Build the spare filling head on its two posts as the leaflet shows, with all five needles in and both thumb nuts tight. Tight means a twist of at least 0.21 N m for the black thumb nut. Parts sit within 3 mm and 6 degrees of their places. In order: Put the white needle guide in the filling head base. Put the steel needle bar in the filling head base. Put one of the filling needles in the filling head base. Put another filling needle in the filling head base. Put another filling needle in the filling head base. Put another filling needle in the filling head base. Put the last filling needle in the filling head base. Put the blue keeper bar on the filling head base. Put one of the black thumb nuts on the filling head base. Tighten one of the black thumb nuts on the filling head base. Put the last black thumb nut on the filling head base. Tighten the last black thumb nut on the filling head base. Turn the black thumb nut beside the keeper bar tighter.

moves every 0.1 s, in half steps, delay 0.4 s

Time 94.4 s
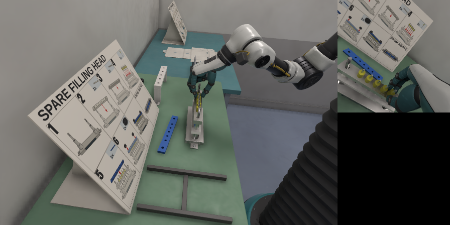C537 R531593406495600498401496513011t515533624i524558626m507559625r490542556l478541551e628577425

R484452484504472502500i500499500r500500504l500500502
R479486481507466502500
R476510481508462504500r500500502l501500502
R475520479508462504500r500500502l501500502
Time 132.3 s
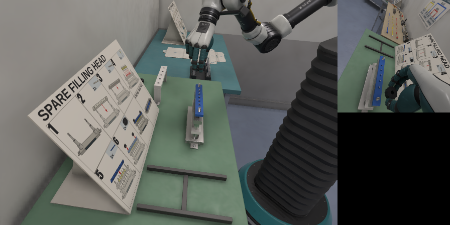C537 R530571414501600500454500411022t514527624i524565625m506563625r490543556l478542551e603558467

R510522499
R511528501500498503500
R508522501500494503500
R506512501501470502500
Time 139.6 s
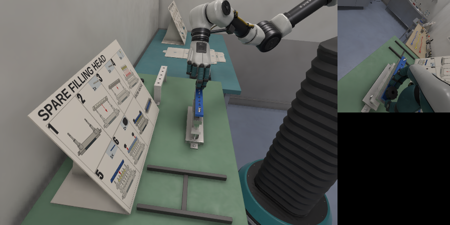C537 R531587414498600500515501401032t515523624i523570625m506570625r490540566l478539559e599553463

R504496502
hold
hold
Rt500505500i500497500m500496500
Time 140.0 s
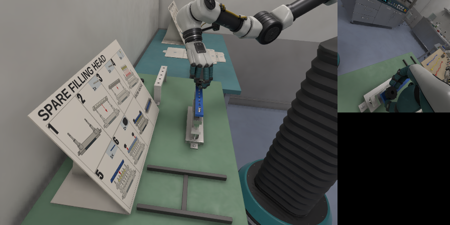C537 R531586414499600499539500408032t515523624i523570625m506570625r490540566l478539559e595546458

R504496499500502500500
Rt500505500i500497500m500496500
R503496500500504500500t500499500i500497500m501496500
Ri500497500m501496500
R504496499501504502500i500496501m500501500
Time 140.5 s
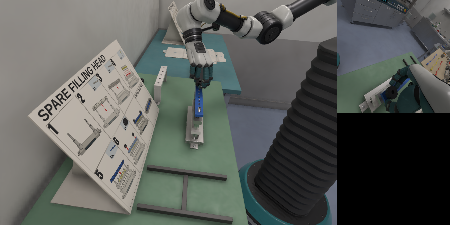C537 R531586414499600500538500408028t515525624i523569625m506568625r490540566l478539559e595547458

Rt501507499i500499500m500498499
R503496500500510500500t501513497i500498499m499496498r500500498l500500498
R501496502500542500500i500498498r500500497l501500497
R503496500500578500500i499496499r500500497
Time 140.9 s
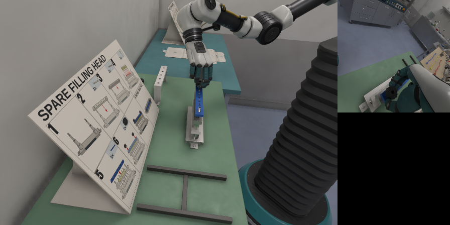C537 R531586414499600499537500407026t515525625i523566625m507565626r490540566l478539559e595547458

R506496501498602501500i499495499m500495499r500500497l501501497
R504496499497612500500t501511497i499494498m500494498r500500497
R503496497497616500500t501513497i499493498m500493498r500500497l500500498
R503496497498620501500i499493498r500500497l500500498
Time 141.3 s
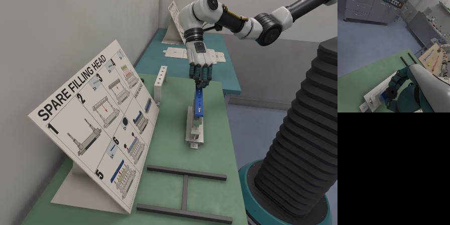C537 R531586414499600501518501402023t515528624i524566625m506565625r490540563l479539557e599554464

R503496497498620501500t502514497l500500498
R503496497498620501500r500501498l500501498
R503496497500620500500r500501498l500501498
R502496499500620500500
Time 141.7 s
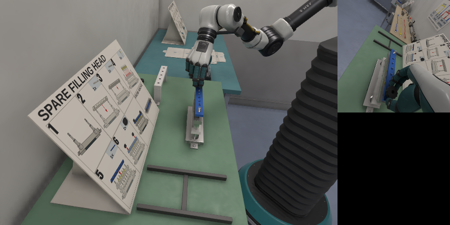C537 R532586414499600500445500416022t514528624i524566625m506564625r490540560l479540554e612566467

R500496497502618499500
R500496497502620499500t503514496m500493497r499501499l500501499
R502496499502622499500
R502496499500620500500
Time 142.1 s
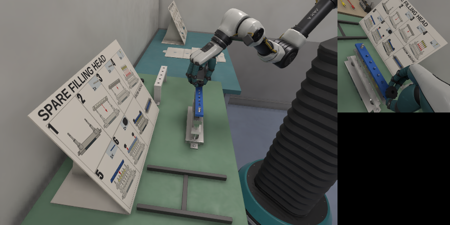C537 R532586414499600499401499484022t514528624i524565625m506565625r490541557l478541552e622570450

R502496499500616500500t504515496r500502499
R502496499502610499500
R502494499502588499500
R502494499502550499500
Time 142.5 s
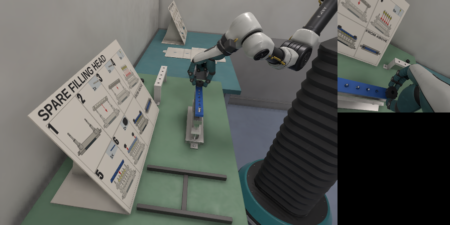C537 R532586414499600499420500561022t514527624i524565625m506564625r490541556l478542551e619561434

hold
R503494500
hold
Rt504512497i499496499m500495498
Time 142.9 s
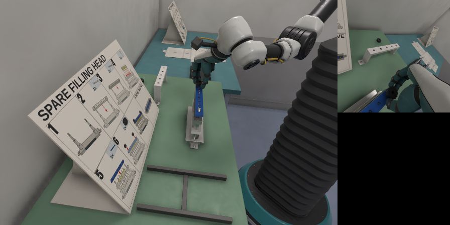C537 R532586414498600500475500597022t513527624i524565625m506564625r490543555l478542551e609547426

Rt501505499i500498499m500498499
R502494499502498499500t500499500i500501500m500501500
R502496499502496499500t500497500i500503500m500503500
R502496499499492498500t500496500i500504500m500504500
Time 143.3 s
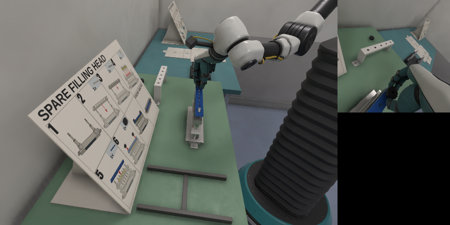C537 R532586414498600500478500598023t513527624i524565625m506565625r490543555l478542551e609547426

R503496500499462498500i500503500
R504496499502428499500i500501500
R507498499503402500500t501499500m500501500r500499502l500499501
R506496501503390500500m500501500r500498504l500498504
R504496502501382502500t502500500i500501500r500498507l501497504
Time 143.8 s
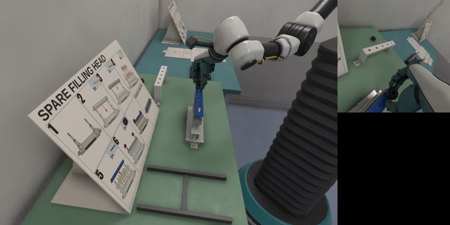C537 R531586414498600499469500595031t513523624i524569625m506569625r490543555l478542551e611549427

R503496500501380502500l501499505
R503496500501380502500
R502496499501380502500r500500502l500500503
R502496499500380500500r500500502l500499502
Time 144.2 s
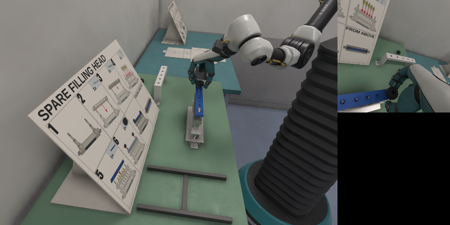C537 R532586414499600500413500550032t514523624i524569625m506570625r490541560l478540554e621565438

R502496499500380500500r500500502l500500502
R503494500500380500500r500500502
R504494499500380500500
R504494499500382497500
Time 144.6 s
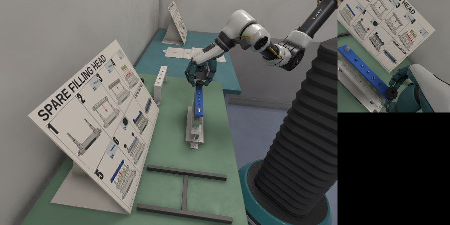C537 R532587414499600500404499470032t515523624i524570625m506570625r490541564l478539558e620570455

R502496499500384497500
R502494499499390498500
R502494499499396498500
R503494500500406500500
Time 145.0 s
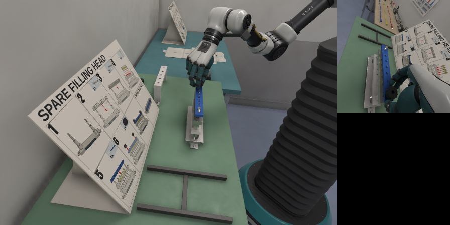C537 R532587414498600501457500410032t515523624i524570625m506570625r490541566l478539559e609564468

R504494499500436500500
R504494499500472500500
hold
hold
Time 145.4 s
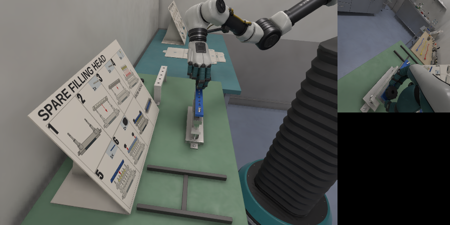C537 R531587414498600500527501404032t515523624i524570625m506570625r490541566l478539559e597550460

hold
R503496500
Rt500505500i500497500m500496500
hold
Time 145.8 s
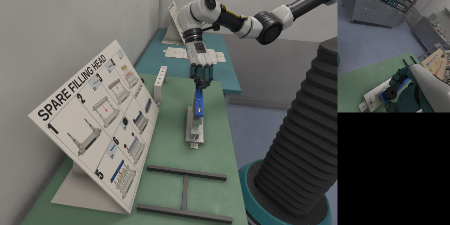C537 R531586414498600500539500408032t515523624i524570625m506570625r490541566l478539559e595547458

R504496499500502500500t500505500m500496500
Rt500499500i500497501m500496500
R504496499500502500500t500499500m501496500
R504496499500502500500i500496500m501501500
R503496500500504500500t500503500i500499500m500499500
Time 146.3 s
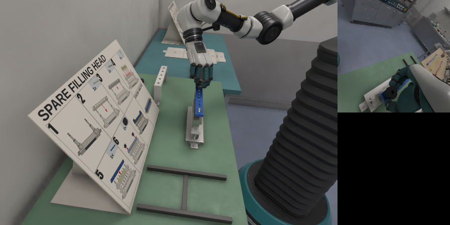C537 R531586414498600500538500408026t515526624i524567625m506567625r490541566l478539559e595547458

R504496502500504500500t501508498i499498499m500497499r500500499
R504496502500508500500t501511498i499497499m500495499r500500497l501500497
R503496500500538500500i499495498m500495498
R503496500500574500500t501510498r500500497
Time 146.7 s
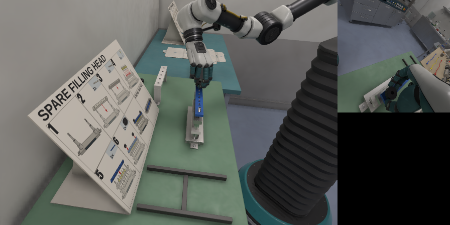C537 R532586414499600500537500407026t515524625i524565626m507565625r490541566l478539559e595547458

R503496500498600501500r500500497l501500498
R504496499498612501500t502511497i499495499m499495498l501500498
R504496499497616500500t502512497i499493499m499493498r500500497l500500498
R503496497497618500500t502514496m500493497l500500498
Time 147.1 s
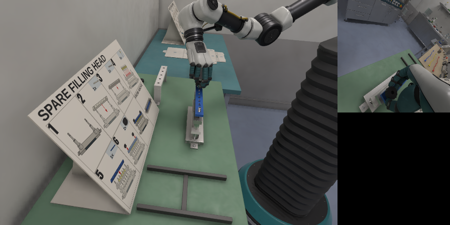C537 R531586414499600500520500402023t515526624i524565625m507564625r490541563l479539557e599553463

R503496497497620500500r500501497l500500498
R503496497500620500500i499493498m500493497l500501498
R503496497500620500500r500501498
R503496497500618500500
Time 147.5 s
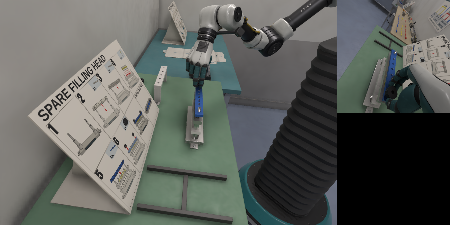C537 R532586414499600500447499415022t514527624i524565626m506565625r490540560l479540554e612566467

R503496497500618500500t503513497r499501499l500501499
R503496497502620499500
R503496497502620499500
R503496497502620499500
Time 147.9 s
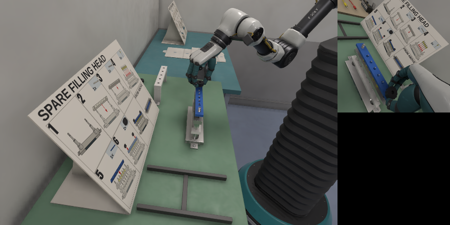C537 R532586414499600499402499481022t514527624i524564626m506564625r490541557l479540552e622570450

R503496497502616499500
R503496497500610497500t504514496r500501499
R503494497499592498500
R504494499502554499500
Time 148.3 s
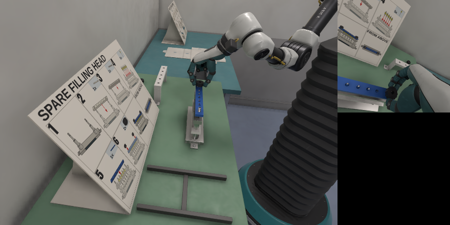C537 R532586414498600499419499559022t514527624i524564625m506564625r490542557l478541551e619562434

R504494499502520499500
hold
hold
R502496499t503508499i499496499m500496499
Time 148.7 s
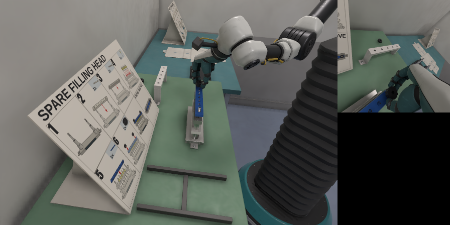C537 R532586414498600499474500597022t513527624i524564625m506565625r490543556l478541551e610548427

R502496499499498498500t500501500i500499500m500499500
Rt500498500i500502500m500502500
R503496497500490500500t500497500i500504500m500504500
R503496497500458500500t500497500i500504500
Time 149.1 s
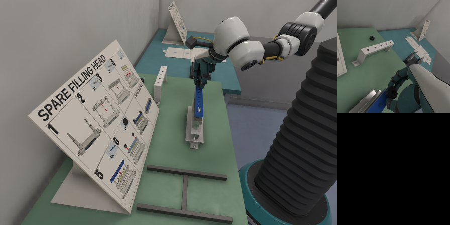C537 R532586414498600500478499597022t514527624i524565625m506564625r490543556l478541551e609547426

R504498499502422499500
R504498502503396500500t500499500m500501500
R504496502501386502500t501500500i500501500m500501500r500499502l500499502
R504496502501382502500m500501500r500499504l500499503
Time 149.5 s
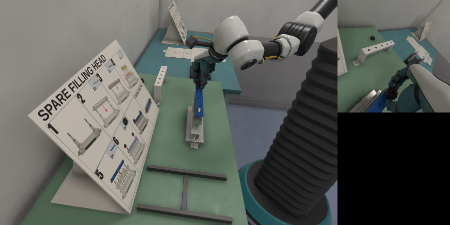C537 R531586414498600500473500596028t514524624i524567626m506568625r490543556l478541551e611550427

R503496500501382502500t501500500m500501500r500497505l501497504
R502496499501380502500t501500500r500499506l501499505
R502496499501380502500
R502496499501380502500r500500504l500501503
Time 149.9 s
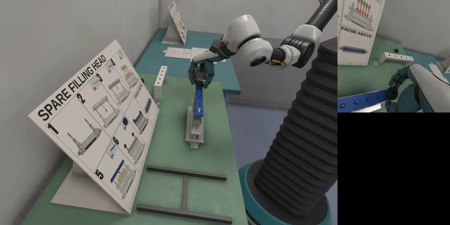C537 R532586414499600499417500555032t514523624i524570626m506570625r490542557l478541552e621565438

R504496499502380499500r500500502l500500502
R504496499502380499500r500500502
R503496500499380498500r500500501
R503496500499382498500
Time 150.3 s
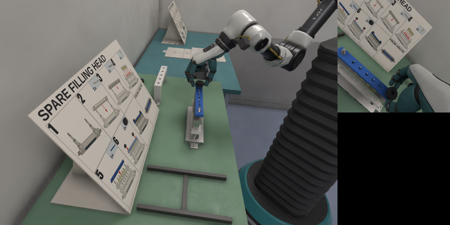C537 R531586414498600500403499477032t515523624i524570626m506570625r490541564l479539557e620570455

R503494500499384498500
R502494499500390497500
R502494499500398497500
R504494499499410498500
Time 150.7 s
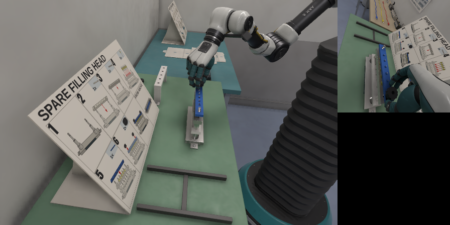C537 R532587414498600501451500413032t515523624i524570626m506570625r490540566l478539559e608563468

R504494499500444500500
R506494501500478500500
hold
hold
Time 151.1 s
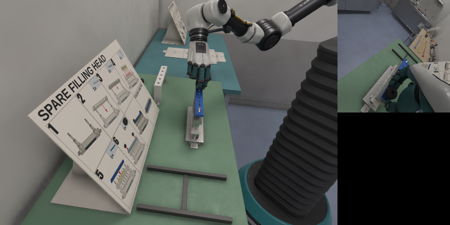C537 R531587414499600500522501402032t515523624i524570626m506570625r490540566l478539559e597549460

hold
R502496499
Rt500505500i500494500m500495500
hold
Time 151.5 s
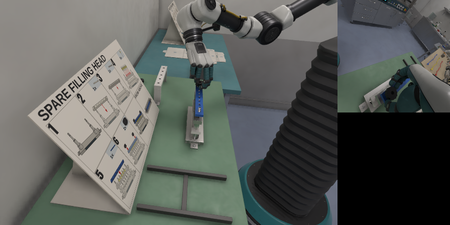C537 R532586414499600500538500408032t515523624i524570626m506570625r490540566l478539559e595547458

R503496500500502500500i500494500m500495500
Rt500499500i500498500m500495500
R503496500500504500500t500501499i499497499m500499499
Rt501508498i499495498m500497498r500500499
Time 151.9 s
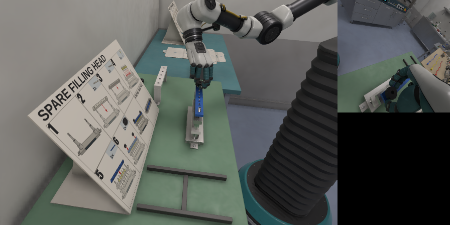C537 R531586414499600500538500408028t515525624i524567626m506568625r490540566l478539559e595547457

R503496500500504500500t501514497i499493498m500496498r500500497l501500497
Rt501514497i499493498m500495498
R503496500501512502500i499492498m500495498r500500497
R502496499501544502500m500494498r500500497l501501498
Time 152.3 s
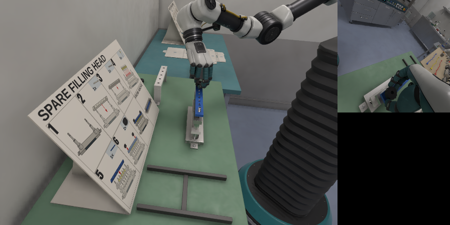C537 R531586414499600500536500407025t515525624i524565626m506565625r490540566l478539559e595547458

R503496500498576501500t501513497l501501498
R503496500497600500500t502514497r500500497l500500498
R503496500497612500500i498492498l500500498
R503496497498618501500r500501497l500500498
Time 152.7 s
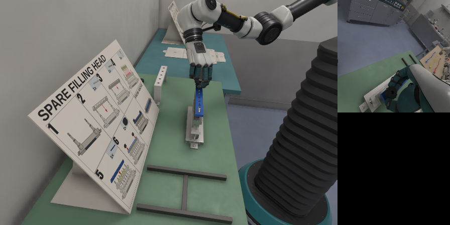C537 R531586414499600500530501405023t515527624i524565626m507565625r490540562l479539556e597550460

R503496497498620501500l500501498
R503498497498618501500r500501498
R503498497498618501500
R503498497500620500500t503514496r500501499l500501499
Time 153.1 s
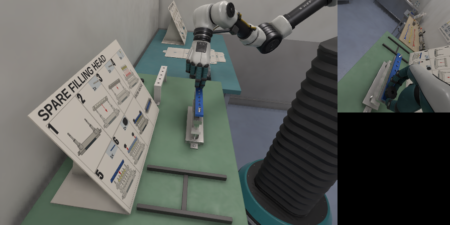C537 R531586414499600500463500407022t514527624i525564626m507564625r490540559l479540553e609564468

R502498496499620498500
R500498497499618498500
R503498497502618499500t505515496r499501499
R503496497502618499500
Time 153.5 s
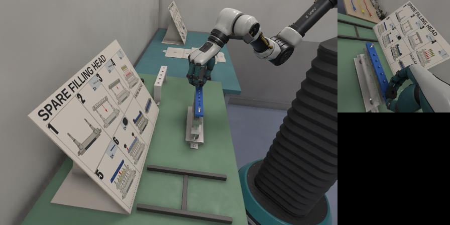C537 R532586414498600499407498464022t514527624i524564626m507564625r490541557l479541552e621570454

R502496496502620499500
R502496496500616500500
R502496496500610497500
R502496499500588497500
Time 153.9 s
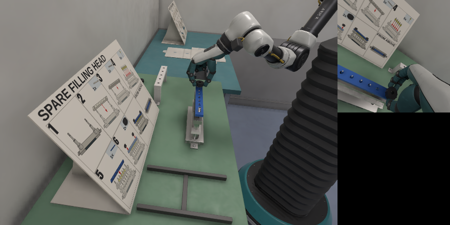C537 R532586414499600499410499543022t514527624i524564626m507564625r490542556l478542551e621565437

R502496499502548499500
hold
hold
R502496499499500498500t507514497
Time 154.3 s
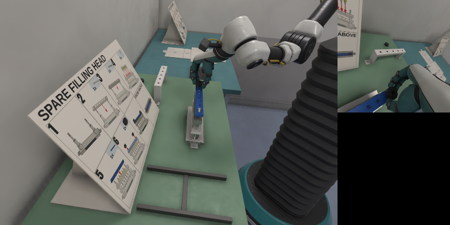C537 R532587414498600499465500594022t513527624i524564626m506565625r490543556l478542551e610549427

Rt506511497i499494498m499495498
Rt502504499i500498499m500498499
R502496499499498498500t499499500i500501500m500501500
Rt499497500i500503500m501503500
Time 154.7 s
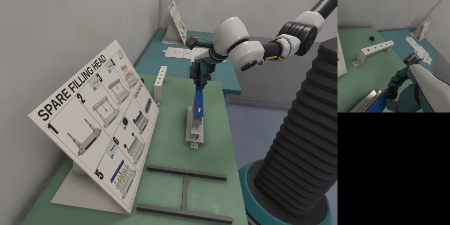C537 R532587414498600500478499597022t513527624i524564626m506565625r490543556l478542551e609547426

R502496499500492497500t500496500i500504500m500505500
R503496497502462499500
R504498499502428499500t501499500i500503500m500502500r500500501
R507498499502402499500t501500500i500503500r500498503l500500503
